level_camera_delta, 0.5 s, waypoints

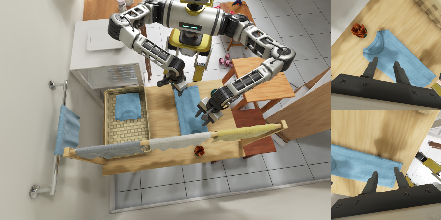R 65 774 440, 9 100 1, -59 4 81, 45. L 183 773 274, -23 96 -14, -59 -3 81, 45. Base. Camera 885, 0 92 39, 100 0 0

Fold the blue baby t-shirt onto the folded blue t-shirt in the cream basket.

R516511434504549501500 L525512561495550512500 B500500500
